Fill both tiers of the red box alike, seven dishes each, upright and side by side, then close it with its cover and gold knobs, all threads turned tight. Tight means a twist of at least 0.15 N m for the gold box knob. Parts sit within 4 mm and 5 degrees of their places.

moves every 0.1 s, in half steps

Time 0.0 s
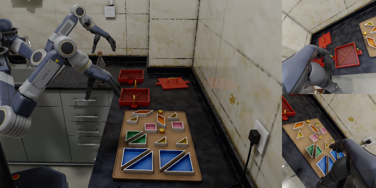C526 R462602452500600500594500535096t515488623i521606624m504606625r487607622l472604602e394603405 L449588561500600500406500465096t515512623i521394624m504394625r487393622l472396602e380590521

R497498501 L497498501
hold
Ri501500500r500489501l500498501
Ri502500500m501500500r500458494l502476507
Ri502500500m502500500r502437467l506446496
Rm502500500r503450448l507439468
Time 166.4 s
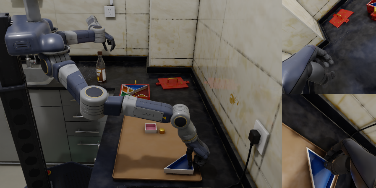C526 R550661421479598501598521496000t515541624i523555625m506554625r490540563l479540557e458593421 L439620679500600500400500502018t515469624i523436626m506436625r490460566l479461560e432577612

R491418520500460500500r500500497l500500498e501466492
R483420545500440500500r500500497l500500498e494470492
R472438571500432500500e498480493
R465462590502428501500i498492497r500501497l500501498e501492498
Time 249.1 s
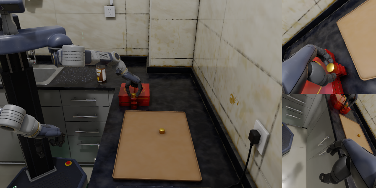C526 R412648426500600500555500584062t515508624i524585625m507585625r490540566l479539560e326607412 L490648546499600499402499479027t516475624i524433626m507432625r490459559l478460554e429572484

L500500500501436498500r500502506l501501506
L500500500502444501500r500501505
L503500499502446501500l500500503
L503498499500444500500l500500502e468558470
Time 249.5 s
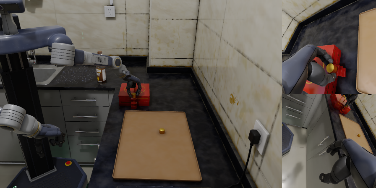C526 R412647426500600500555500584062t515508624i524585625m507585625r490540566l479539560e326607412 L490648546500600499420499440027t516475625i524433626m507432625r490460565l479461559e419569481

L500498500500442500500t499499500r500500501e474606466
L499500502500442500500r500500501e480624472
L499500502500434500500e499622491
L499500502500418500500
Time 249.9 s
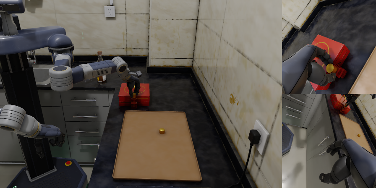C526 R412648426500600500555500584062t515508624i524585625m507585625r490540566l479539560e326608412 L490648546500600500457500410027t515474624i524433626m507432625r490460566l479461559e415594475

L499500502500406500500
L499500502498400499500
L499500502498402499500e572504531
L499500504500418500500
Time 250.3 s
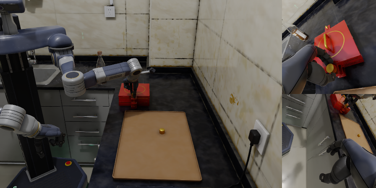C526 R412647426500600500555500584062t515508624i524585625m507585625r490540566l479539560e326607412 L490648546501600501527501404027t515474624i524433626m507432625r490460566l479461559e426602480

L499498502497440501500e554480527
L499498502497470501500
L499498502498492499500
hold
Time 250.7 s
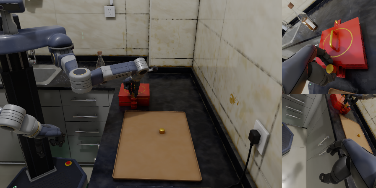C526 R412648426500600500555500584062t515508624i524585625m507585625r490540566l479539560e326607412 L490648546500600501545501411027t515474625i524433626m507432625r490460566l479461559e433600484

hold
hold
L498500499500502500500t500497500i500503500m500502500
L498500499500504500500t500494500i500506500m500505500
L497500501498506499500
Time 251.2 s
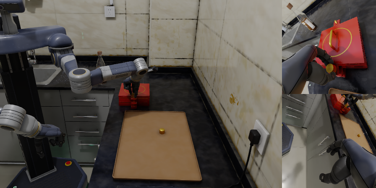C526 R412648426500600500555500584062t515508624i524585625m507585625r490540566l479539560e326607412 L490648546500600500543500410021t515472625i524437626m507435625r490460566l479461559e433600483

L497498501498510499500t500500499i500506500m500505500
L497498501500530500500t500496499i500502500m500501500e474496485
L497500501500554500500t501489497i499504498m499503498r500500499l500500499
L497500501500578500500t501483495i499506497m499505497r500500497l501500497e440494471
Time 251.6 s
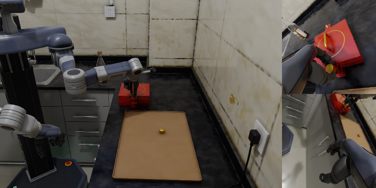C526 R412648426500600500555500584062t515508624i524585625m507585625r490540566l479539560e326607412 L490648546500600499515500401019t516471624i524438626m506437625r490460565l479461559e427599480

L497498501500594500500t501482495i499508497m500506497
L496498501501598498500m500506498r500500497e440470478
L497498503501596498500r500500497l500500498e458440486
L497498503501584498500l500500498e482418498
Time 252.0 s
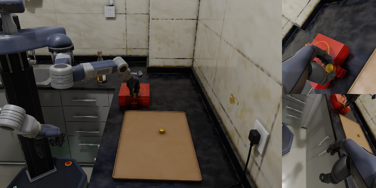C526 R412647426500600500555500584062t515508624i524585625m507585625r490540566l479539560e326607412 L490648546500600499446499416017t516470624i524438625m506437625r490460561l479461556e416591476

L497498503501572498500t500484495r500500497l500500498
L497498503503564499500t499484495r500500497l500499498
L496498505502562501500e520482509
L496498505500564500500m500507497r500499498l500499498e530530504
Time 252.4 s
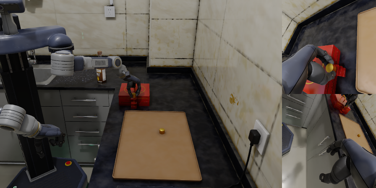C526 R412648426500600500555500584062t515508624i524585625m507585625r490540566l479539560e326607412 L490648546499600500413499451017t516469624i524438625m506436625r491460558l479460553e418579478

L498498506498566499500
L498498506499572497500
L498498506499584497500r499499499l500499499
L499498504500592500500e592508552
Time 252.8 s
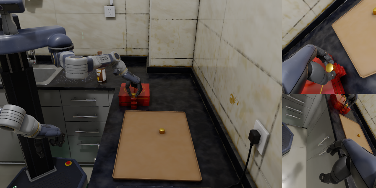C526 R412648426500600500555500584062t515508624i524585625m507585625r490540566l479539560e326607412 L490648546499600500400499507017t516469624i525438625m507436625r490459557l478459552e431584482

L501498504500598500500
L501496504498602499500r500499499e593508574
L501496504496604499500
L501498504496596499500e563490570
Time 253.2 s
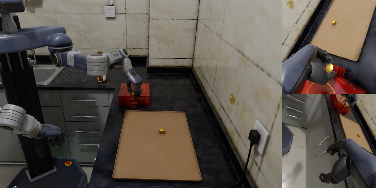C526 R412648426500600500555500584062t515508624i524585625m507585625r490540566l479539560e326607412 L490648546500600500432499573017t516469624i525438625m507436625r490458556l478458551e450586497

L499498504498582499500e543460561
L499496504498560499500e525454544
L501496503498530499500
hold
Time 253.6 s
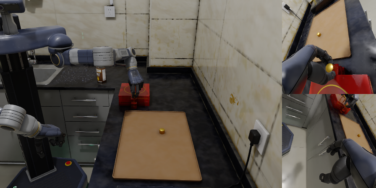C526 R412648426500600500555500584062t515508624i524585625m507585625r490540566l479539560e326607412 L490648546500600500462500593017t515469624i525438625m507436625r490458556l478458551e456579506

L499496502500502500500
hold
hold
L499496502500496500500t500491498i499505499m500505499
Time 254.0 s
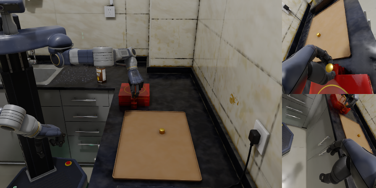C526 R412648426500600500555500584062t515508624i524585625m507585625r490540566l479539560e326607412 L490648546500600500462500593017t515469624i525438625m507436625r490458556l478458551e456579506

L499496502500490500500t500499500i500501500m500501500
L499498502500470500500t500501500i500499500m500499500e487486487
L499498502500446500500t500502500i500498500m500498500
L499498502500422500500t500503500i500497500m500497500e460482455
